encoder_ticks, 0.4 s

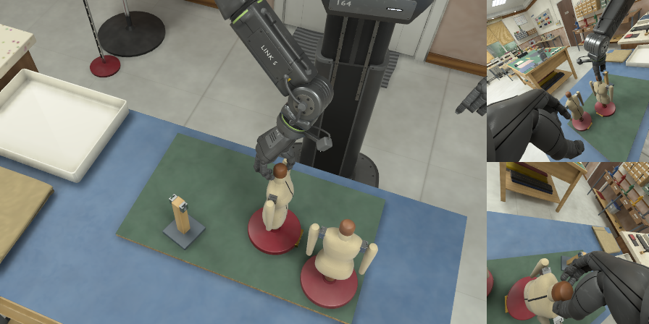R joints 115 21 -134 97 92 -70 132, 533 -142 288, -10 20 -97, 46 -86 -22, 30, tips 12 16 105, 21 58 105, 5 58 105, -8 35 47, -18 35 43. L joints 135 71 -122 121 116 -52 15, 433 189 464, -18 -26 -95, -82 57 0, 24, tips 12 -14 104, 13 -64 106, 5 -37 62, -8 -34 56, -18 -33 50. Torso joints 872. Base. Camera 1134 -91 1149, -57 -12 -81, -20 98 0
3360,2284,521,3156,3092,1253,3551,30,12,16,105,21,58,105,5,58,105,-8,35,47,-18,35,43,3578,2854,664,3429,3365,1452,2222,24,12,-14,104,13,-64,106,5,-37,62,-8,-34,56,-18,-33,50,872,0,0,2048

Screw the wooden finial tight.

3316,2441,604,3237,2913,1420,2949,36,13,15,104,20,63,105,5,63,105,-8,34,52,-18,33,48,3579,2854,665,3428,3366,1450,2221,24,12,-14,104,13,-64,106,5,-37,62,-8,-34,56,-18,-33,50,871,0,0,2048
